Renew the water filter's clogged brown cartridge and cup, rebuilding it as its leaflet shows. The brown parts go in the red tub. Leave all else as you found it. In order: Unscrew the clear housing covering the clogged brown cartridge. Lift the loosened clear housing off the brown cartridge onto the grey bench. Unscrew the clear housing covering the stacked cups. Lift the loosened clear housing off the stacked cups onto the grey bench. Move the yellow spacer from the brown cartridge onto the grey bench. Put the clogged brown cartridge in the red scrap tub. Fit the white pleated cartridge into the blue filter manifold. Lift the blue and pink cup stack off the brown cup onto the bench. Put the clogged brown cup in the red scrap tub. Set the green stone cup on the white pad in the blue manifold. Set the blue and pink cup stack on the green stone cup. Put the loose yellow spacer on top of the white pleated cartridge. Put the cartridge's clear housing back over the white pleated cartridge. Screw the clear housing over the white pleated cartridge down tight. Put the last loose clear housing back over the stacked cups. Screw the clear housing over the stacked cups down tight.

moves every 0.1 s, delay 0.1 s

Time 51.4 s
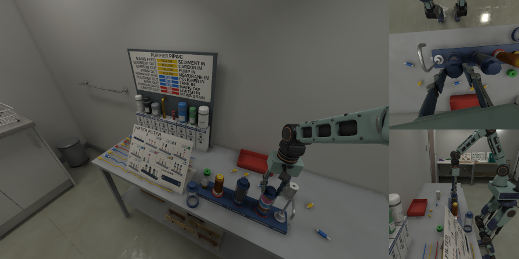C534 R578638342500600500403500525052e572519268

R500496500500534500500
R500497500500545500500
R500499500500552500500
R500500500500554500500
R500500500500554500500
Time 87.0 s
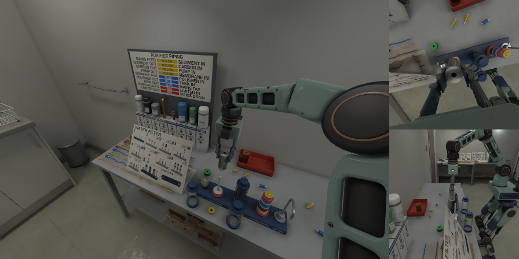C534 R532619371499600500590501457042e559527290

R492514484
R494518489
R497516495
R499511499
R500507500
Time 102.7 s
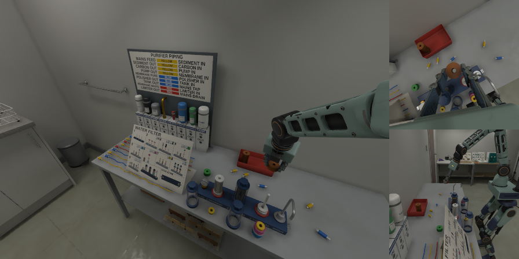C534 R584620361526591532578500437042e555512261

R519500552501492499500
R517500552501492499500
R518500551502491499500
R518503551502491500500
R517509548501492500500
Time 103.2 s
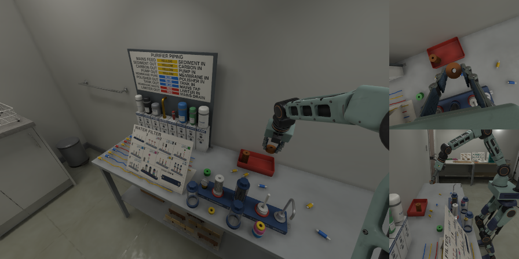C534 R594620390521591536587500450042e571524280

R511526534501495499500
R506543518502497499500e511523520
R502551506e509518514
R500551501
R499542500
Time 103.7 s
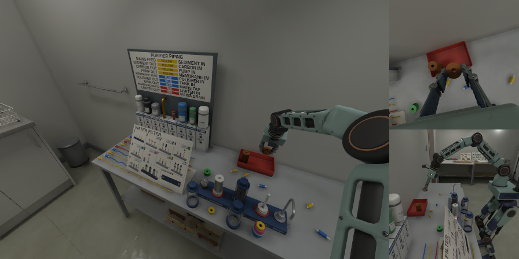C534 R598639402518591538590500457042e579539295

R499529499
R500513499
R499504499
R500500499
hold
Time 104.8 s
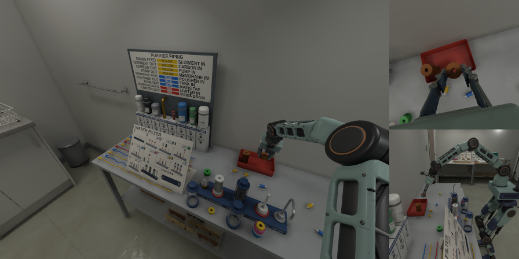C534 R601652408518591538590500456042e580549302

R510542520
R503549508501500499500
R500546501
R499538500e502522508
R500525500
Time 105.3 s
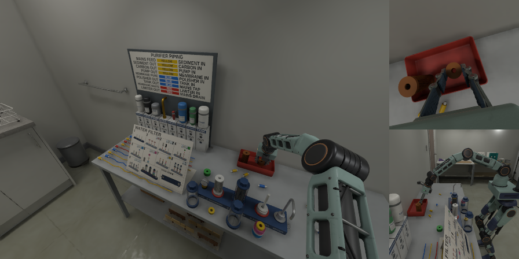C534 R605675415518591538590500456042e582568312

R501514500
R500505499
hold
hold
hold
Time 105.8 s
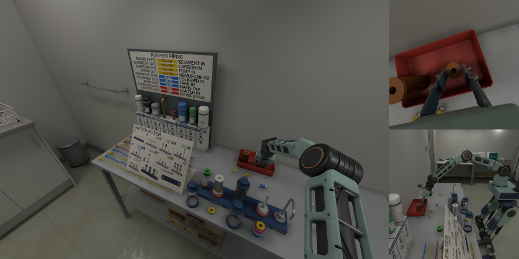C534 R605680415518591538590500456042e582572313

hold
hold
hold
R500499501
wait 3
R500500500500500500516
hold
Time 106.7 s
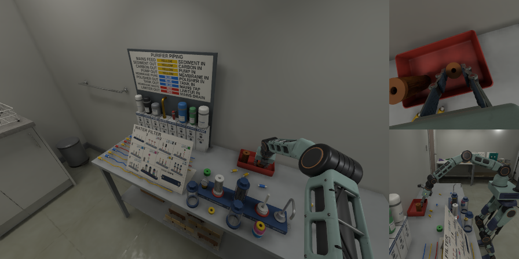C534 R605680415518591538590500456042e582572313

hold
hold
R500494499
R500482499
R500467500
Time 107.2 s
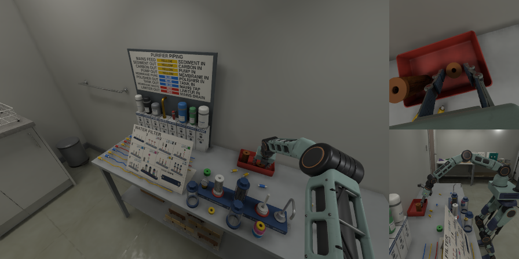C534 R605678415518591538590500456058e582571313

R500456500
R495451499499500500506
R485451498498500501500
R472462497496500502500
R459478496494500503500
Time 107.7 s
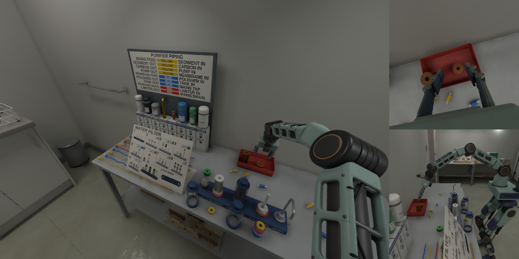C534 R601654415518591537590500456064e580558308

R450491495493500503500
R446497494493500503500e482497507
R446500493493500504500e483500508
R447501493492500504500e480502509
R447500493492500504500e479503510
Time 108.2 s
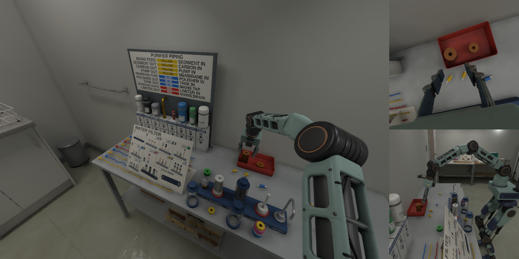C534 R573650411512596525590500456064e571554310

R446501493493500504500e479505510
R447501493493500503500e478507510
R447501494493500503500
R446500494493500504500
R447500493493500504500
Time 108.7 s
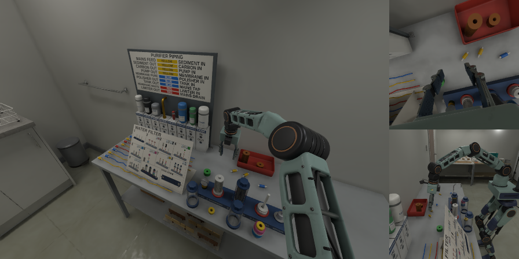C534 R544650407506599512590500456064e558557316

R449506493493500504500
R451515494494500503500
R462528496495500502500
R477540498497499502500
R490541499
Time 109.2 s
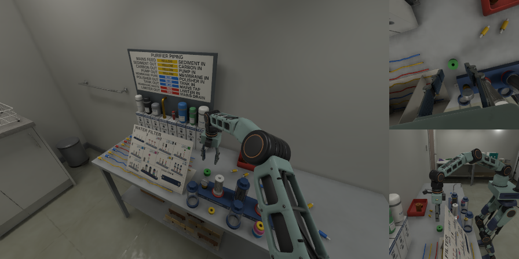C534 R519659404501600500590500456064e545566322

R497531500
R499519500
R501509500
R501503500
hold
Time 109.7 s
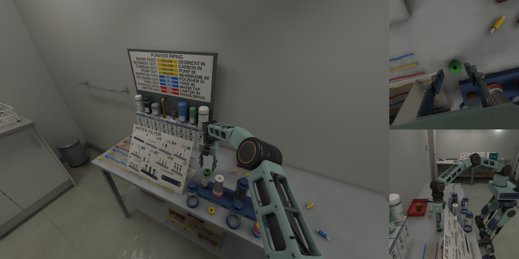C534 R518671404500600500590500457064e543574324

R500500500
hold
R500500500
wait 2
R499511498
R499521497
R500524497
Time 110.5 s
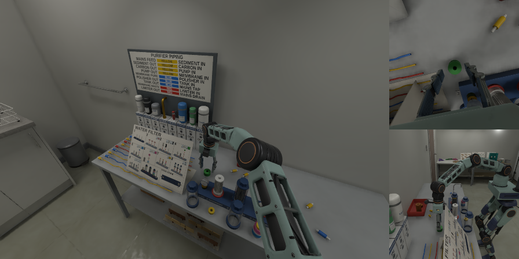C534 R518674403499600500590500457064e543574324

R500521499
R500512500
R500504501
R500500500
R500500500500500500464
hold
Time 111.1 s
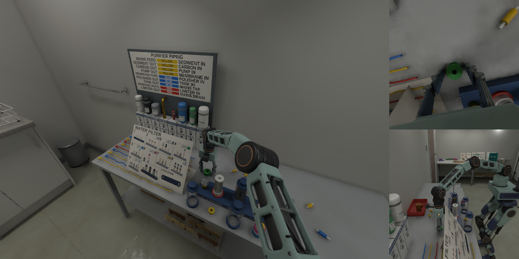C534 R518682403500600500590500457064e543579325

hold
hold
hold
hold
R500498500e502501501
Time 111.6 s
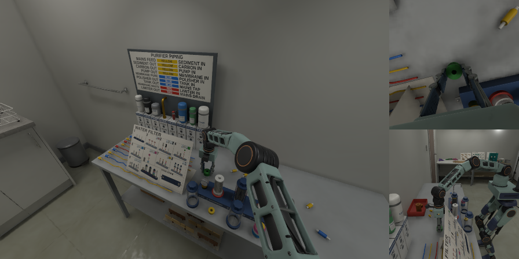C534 R518681403500600500590500457042e543579325

R500488500e504495499
R500475500
R500462499
R500457499
R500455500
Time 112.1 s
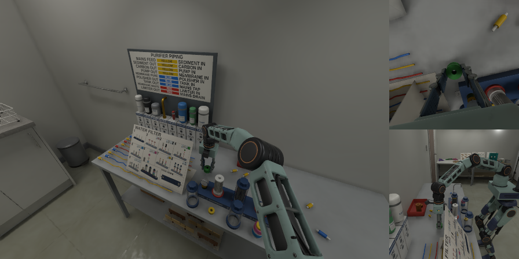C534 R518672403500600500590501457041e544573324

R500455500
R500455500
R501455498
R505455495
R512456490
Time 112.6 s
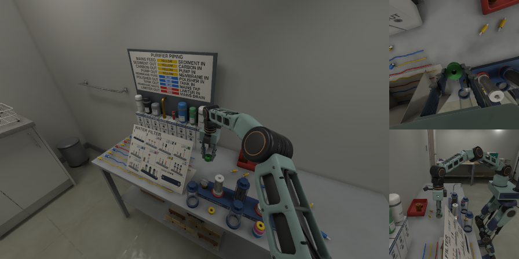C534 R518647403500600500590501457041e544561320

R521463482e520470483
R529470475499501500500
R535481470
R538490467
R540497465
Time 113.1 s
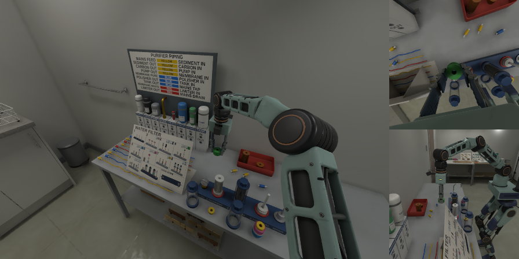C534 R530629392500600501590501456041e554544308

R541499464
R542500464e523478468
R542499465e521481469
R542500465
R541500464
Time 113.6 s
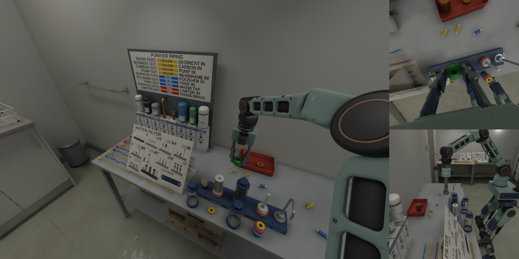C534 R553628373500600501590501456041e567530290

R541500464
R541500464
R539505466
R535511470
R523517481
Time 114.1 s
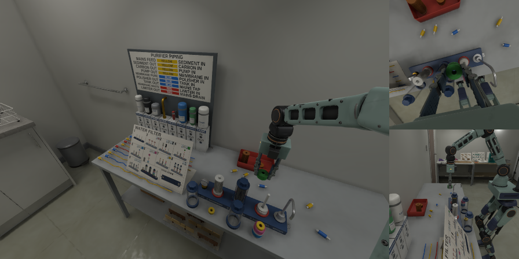C534 R575629354499600501590501456041e572521274

R510518492e509504501
R502513498
R501506499
hold
R500500500
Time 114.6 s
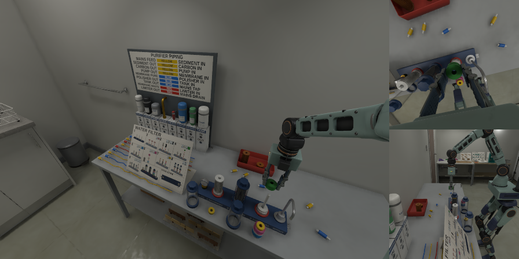C534 R581636348500600500590500456041e575522272

hold
hold
hold
R496502493
R493504486
R492508485
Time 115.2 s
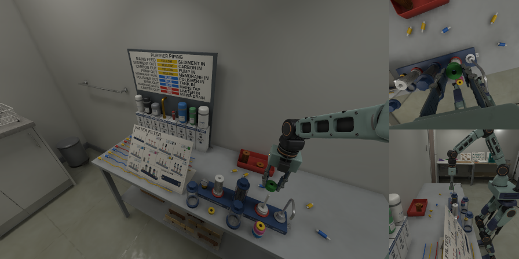C534 R580637346500600500590500456041e575522271

R494511488
R497510493
R499507498
R500506500
R500505500
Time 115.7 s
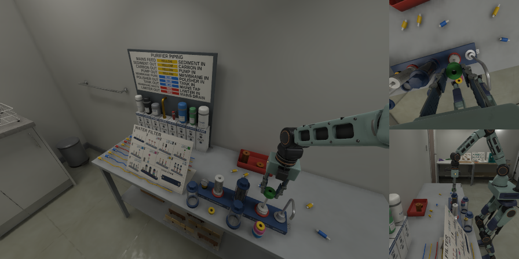C534 R578641342500600500590500456041e574520270

hold
hold
R500500501
hold
R500501501
R499509500
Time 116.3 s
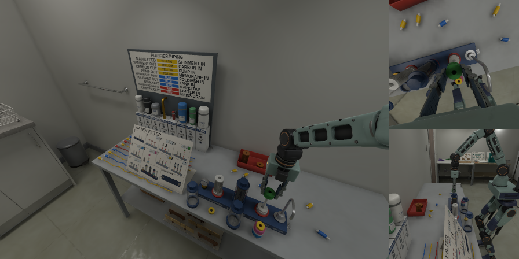C534 R578642342500600500590500456041e574521271

R499518500
R500524501
R500526501
R499528500
R499528500
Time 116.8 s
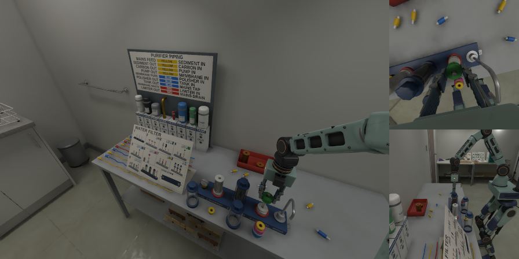C534 R578652342499600500590500456041e577525276

R500527501
R500524500e509513512
R500517500
R500511500
R499505500
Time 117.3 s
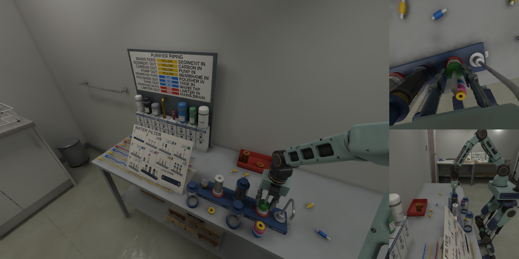C534 R578665342500600500590500456041e581530282

hold
R500501500500499500500
hold
hold
R500500500
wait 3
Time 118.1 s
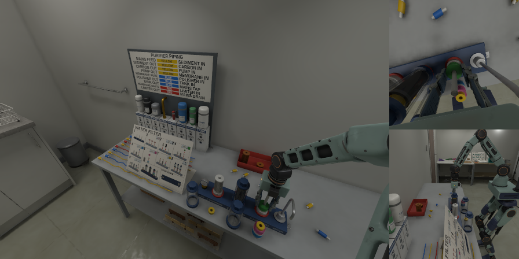C534 R578666342500600500590500457041e581531283

R500500500500500500516
hold
hold
hold
hold
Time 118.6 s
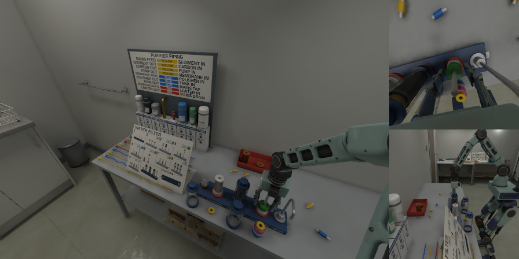C534 R578666342500600500590500457058e581531283

R500492500
R500482500
R500470500
R500460500
R499454500
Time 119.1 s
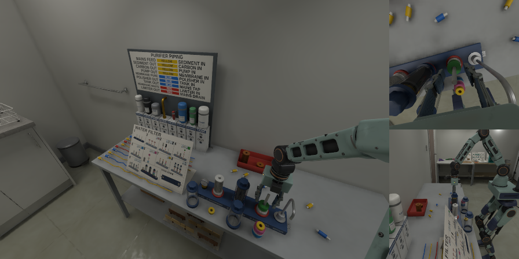C534 R578657342500600500590500457057e579527279

R498455498500500500505
R494471488
R487491475
R482508466
R481519464
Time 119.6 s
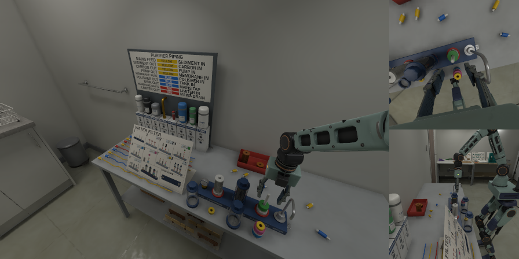C534 R574642334500600501590500457062e570518266

R483527469e499498497
R486531474e505503505
R492527483499500501500e506505509
R496521492
R499512498
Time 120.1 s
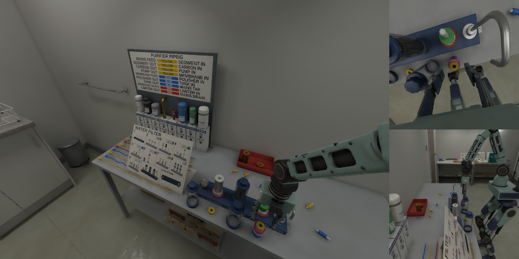C534 R567656321500600500590500456063e569517265

R499506500
R500502500
hold
hold
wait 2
R500508500
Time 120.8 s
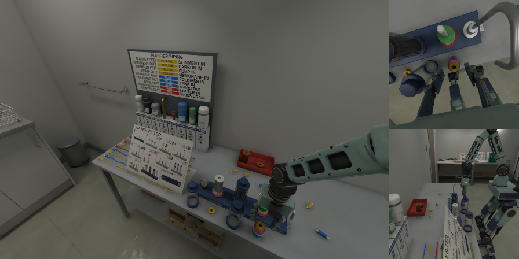C534 R567659320499600500590500457063e570518268

R500518500
R499528501
R500534501
R500536500
R500533500
